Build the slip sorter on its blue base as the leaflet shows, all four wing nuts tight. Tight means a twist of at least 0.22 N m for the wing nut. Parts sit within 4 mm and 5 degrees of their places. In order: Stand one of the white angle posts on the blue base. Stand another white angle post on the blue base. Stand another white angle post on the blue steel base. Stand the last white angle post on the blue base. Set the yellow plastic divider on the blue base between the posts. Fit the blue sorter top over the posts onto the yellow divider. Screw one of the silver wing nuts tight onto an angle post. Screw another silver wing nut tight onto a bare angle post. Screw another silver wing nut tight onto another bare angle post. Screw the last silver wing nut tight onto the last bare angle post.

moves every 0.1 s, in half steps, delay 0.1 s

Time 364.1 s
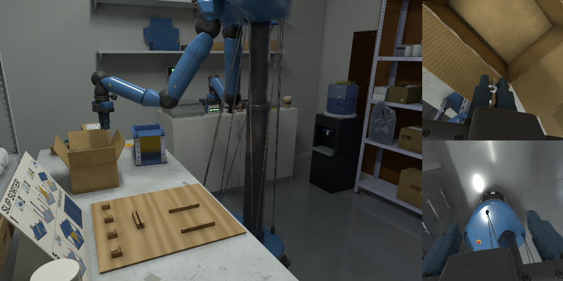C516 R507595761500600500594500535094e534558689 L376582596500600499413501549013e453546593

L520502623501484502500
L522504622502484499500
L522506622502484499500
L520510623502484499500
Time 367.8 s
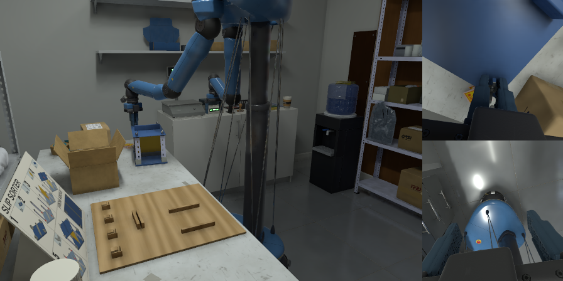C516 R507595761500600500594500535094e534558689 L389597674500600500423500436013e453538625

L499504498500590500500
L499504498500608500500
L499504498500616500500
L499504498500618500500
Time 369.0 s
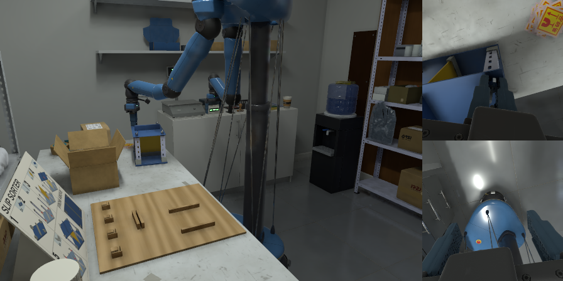C516 R507595761500600500594500535094e534558689 L389597674500600501523500597013e453538626

L500504500498620501500
L502504499498618501500
L502504499500618500500
L502504499500618500500
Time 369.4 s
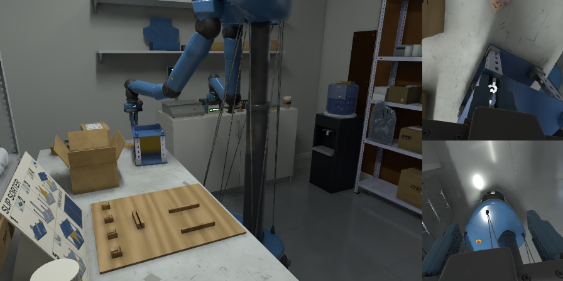C516 R507595761500600500594500535094e534558689 L389597674500600500590500543013e453538626

L502504499498618501500
L502504499498618501500
L501504497500620500500
L501504497500620500500
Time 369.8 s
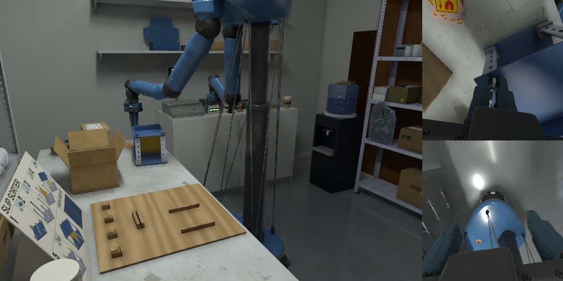C516 R507595761500600500594500535094e534558689 L389597674500600500590500457013e453538626

L501504497500618500500
L501504497500618500500
L501504497500618500500
L501504497498616501500
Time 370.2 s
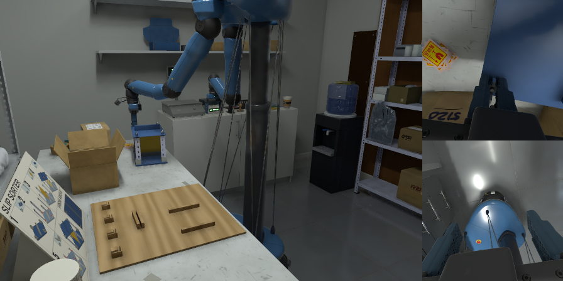C516 R507595761500600500594500535094e534558689 L389597674500600500522500402013e453538626

L501504497498600501500
L501504497500576500530
L499504498500544500500
L499504498500516500500
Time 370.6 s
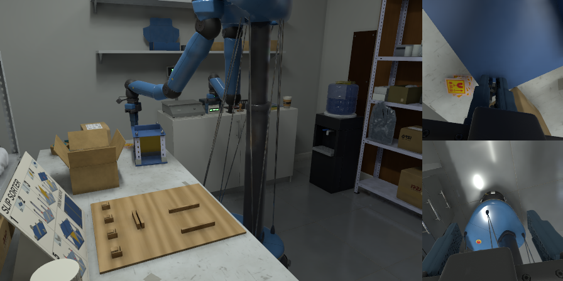C516 R507595761500600500594500535094e534558689 L390597674500600500457500410013e453538625

L502504499500504500500
hold
L500500500
hold
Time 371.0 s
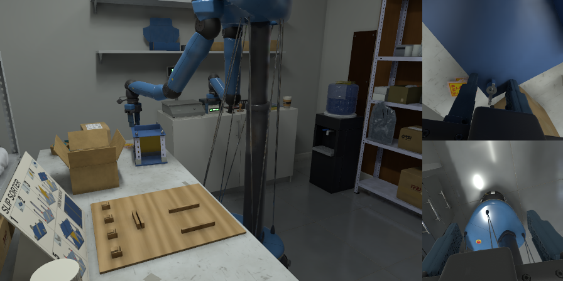C516 R507595761500600500594500535094e534558689 L390598674500600500454500411043e453539625

hold
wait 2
L500500500500470500500
L498500501500436500500
L500500500500410500500
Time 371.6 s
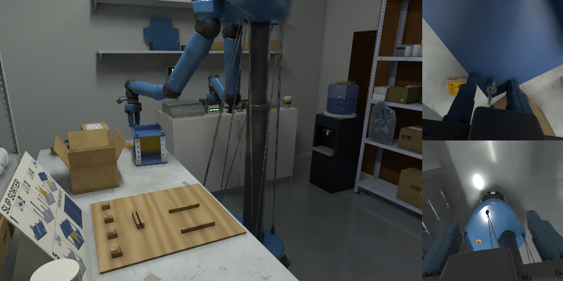C516 R507595761500600500594500535094e534558689 L390598674500600500463500407043e453539625

L500498500500392500500
L500498500500384500500
L500500500500382500500
L500500500500382500500
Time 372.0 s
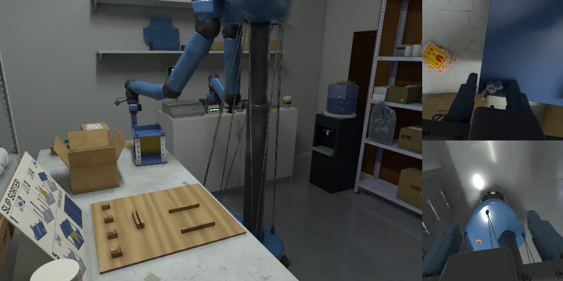C516 R507595761500600500594500535094e534558689 L389598674500600500538500408043e453538625

L500500500500384500500
L500498500500384500500
L500498500500382500500
L500498500500382500500
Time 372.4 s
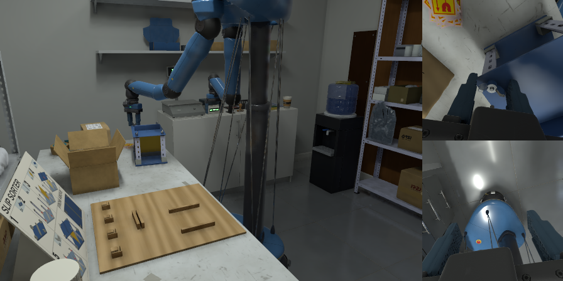C516 R507595761500600500594500535094e534558689 L389598674500600500596500472043e453538625

L500500500500384500500
L500500500502384499500
L500500500502382499500
L500500500500382500500
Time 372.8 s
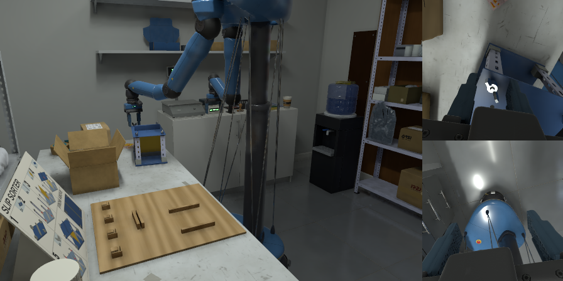C516 R507595761500600500594500535094e534558689 L389598674500600500582500558043e453538625

L500498500500382500500
L500498500500384500500
L502500499500384500500
L500500500500382500500
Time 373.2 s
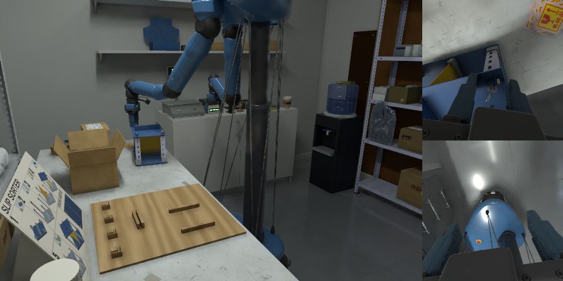C516 R507595761500600500594500535094e534558689 L389597674500600500506500600043e453538626

L500500500502382499500
L500498500502384499500
L500498500500384500500
L500498500500382500500
